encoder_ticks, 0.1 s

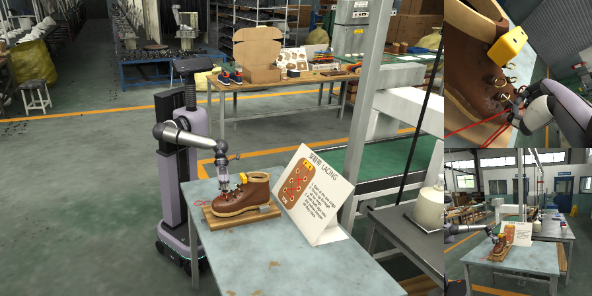R joints 126 50 51 90 -103 -73 78, 577 -292 132, -6 -1 -100, 77 -64 -4, 0, tips 14 31 90, 16 44 91, 6 37 57, -8 35 51. Torso joints 677. Base. Camera 1423 -1220 968, -61 66 -44, 74 68 -1
3482,2619,2623,3072,881,1221,2931,0,14,31,90,16,44,91,6,37,57,-8,35,51,677,0,0,2048

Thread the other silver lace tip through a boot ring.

3474,2629,2635,3074,894,1247,2970,0,15,33,90,16,43,90,6,37,58,-8,35,51,677,0,0,2048
